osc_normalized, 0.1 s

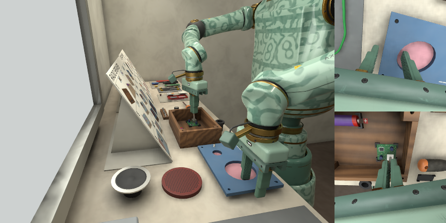R 435 30 866, -2 1 -100, 31 -95 -2, 4. L 386 399 825, 0 0 -100, 7 -100 0, 47. Base. Camera 611 729 1145, -9 -92 -37, -99 11 -3

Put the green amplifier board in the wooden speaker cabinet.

[0.000, 0.000, 0.002, -0.007, -0.001, 0.000, 0.54, 0.003, 0.000, 0.000, 0.000, 0.000, 0.000, 0.88, 0.000, 0.000, 0.000]
